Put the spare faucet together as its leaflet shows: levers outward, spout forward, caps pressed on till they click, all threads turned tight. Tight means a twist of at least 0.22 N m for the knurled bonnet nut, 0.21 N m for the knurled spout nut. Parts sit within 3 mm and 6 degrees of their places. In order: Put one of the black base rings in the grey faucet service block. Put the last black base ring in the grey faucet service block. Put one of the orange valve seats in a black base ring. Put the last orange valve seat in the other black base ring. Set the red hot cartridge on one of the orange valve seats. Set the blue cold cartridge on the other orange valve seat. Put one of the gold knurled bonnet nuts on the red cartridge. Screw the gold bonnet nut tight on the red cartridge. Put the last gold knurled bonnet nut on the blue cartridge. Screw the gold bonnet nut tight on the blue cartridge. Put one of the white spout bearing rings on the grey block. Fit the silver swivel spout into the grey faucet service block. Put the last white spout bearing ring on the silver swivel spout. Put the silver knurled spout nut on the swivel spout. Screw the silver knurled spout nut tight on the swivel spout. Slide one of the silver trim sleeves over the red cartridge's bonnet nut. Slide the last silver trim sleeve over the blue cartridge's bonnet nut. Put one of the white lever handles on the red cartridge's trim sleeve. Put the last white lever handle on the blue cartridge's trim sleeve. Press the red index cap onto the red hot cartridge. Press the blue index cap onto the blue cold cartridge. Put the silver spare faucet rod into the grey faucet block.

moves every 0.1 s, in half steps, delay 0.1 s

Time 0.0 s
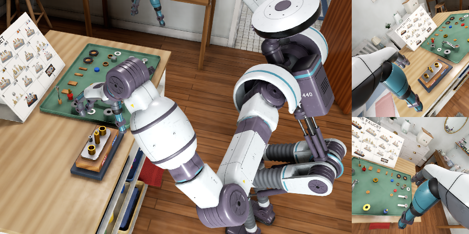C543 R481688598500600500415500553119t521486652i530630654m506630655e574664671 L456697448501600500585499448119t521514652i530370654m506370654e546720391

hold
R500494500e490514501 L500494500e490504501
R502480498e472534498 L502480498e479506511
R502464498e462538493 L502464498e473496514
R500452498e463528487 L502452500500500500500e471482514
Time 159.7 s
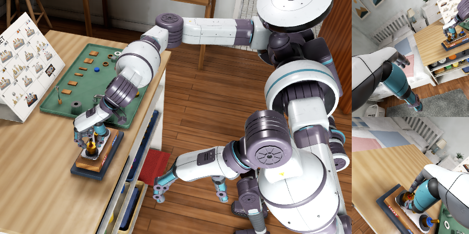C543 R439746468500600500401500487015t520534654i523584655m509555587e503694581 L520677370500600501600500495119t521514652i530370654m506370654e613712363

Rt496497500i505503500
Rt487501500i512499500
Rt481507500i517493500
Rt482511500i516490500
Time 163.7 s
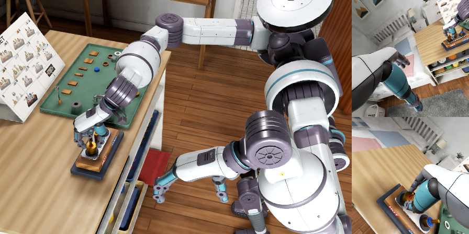C543 R439746468500600500401500487018t521532653i523586655m509555587e503694581 L520677369500600501600500495119t521514652i530370654m506370654e613712363

Rt486503500i514497500
Rt481508500i518492500
Rt484511500i515490500
Rt493511500i506490499
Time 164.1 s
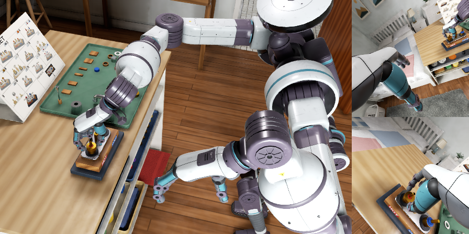C543 R439746468500600500401500487014t505535653i539583655m509555587e503694581 L520677369500600501600500495119t521514652i530370654m506370654e613712363

Rt504512500i498489498
Rt510513499i493488497
Rt511508500
Rt511507500i494493498
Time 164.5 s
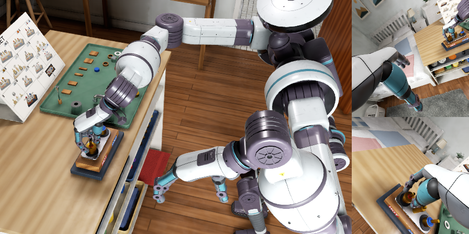C543 R439746468500600500401500487001t502543653i541574654m509555587e503694581 L520677369500600501600500495119t521514652i530370654m506370654e613712363

Rt511506499i494493497
Rt512506498i493494497
Rt514506498i492494497
Rt514507498i491494497
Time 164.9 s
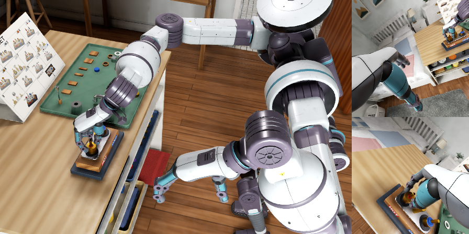C543 R439746468500600500401500487006t506540653i537577654m509555587e503694581 L520677369500600501600500495119t521514652i530370654m506370654e613712363

R500500500t514509497i491493497
Rt514510497i492491497
Rt512511497
Rt505499500i495501500
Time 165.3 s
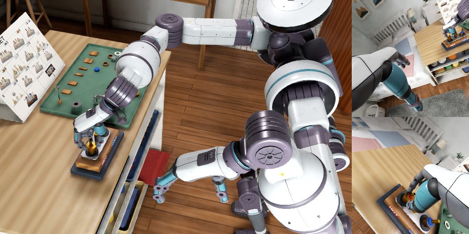C543 R439746468500600500401500487014t518535653i526582655m509555587e503694581 L520677369500600501600500495119t521514652i530370654m506370654e613712363

Rt502497500i498504500
Rt501496500i499505500
Rt497497500i504503500
Rt489501500i511500500
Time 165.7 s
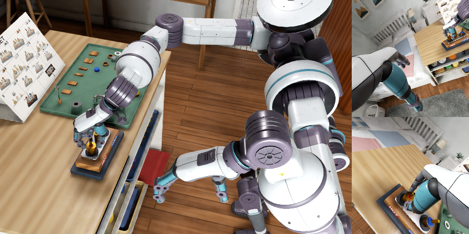C543 R439746468500600500401500487019t521531653i523587655m509555587e503694581 L520677369500600501600500495119t521514652i530370654m506370654e613712363

Rt482506500i517494500
Rt482510500i517491500
Rt489511499i510490499
Rt500512499i501490499
